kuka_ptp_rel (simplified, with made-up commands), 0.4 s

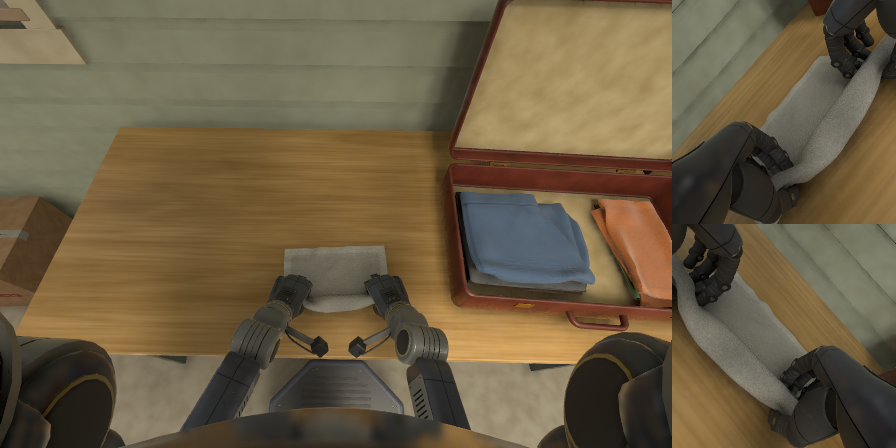R joints 21 -36 -22 101 7 -25 -32, 317 -89 817, 15 0 -99, 94 31 14, 20, tips 15 31 124, 21 66 125, 4 66 125, -12 61 122, -28 64 109. L joints -2 -32 -15 101 -13 -27 3, 311 87 818, 12 0 -99, -95 30 -12, 15, tips 15 -32 124, 21 -61 125, 4 -61 126, -13 -56 122, -28 -58 109. Torso joints 716. Base. Head 1 60. Camera 97 1 1560, 50 1 -87, 2 -100 0

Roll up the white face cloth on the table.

R: GRIP(20.7)
L: PTP_REL {A1 0.33, A2 -0.41, A3 -0.42, A4 0.50, A5 -0.51, A6 -0.96, A7 0.08}
L: GRIP(28.0)
L: SET_thumb({thumb_x -0.2, thumb_y 6.9, thumb_z 0.8})
L: SET_index({index_x 0.0, index_y -7.1, index_z 0.2})
L: SET_middle({middle_x 0.0, middle_y -7.6, middle_z 0.0})
L: SET_ring({ring_x 0.0, ring_y -11.5, ring_z -0.1})
L: SET_little({little_x 0.4, little_y -11.3, little_z 0.0})
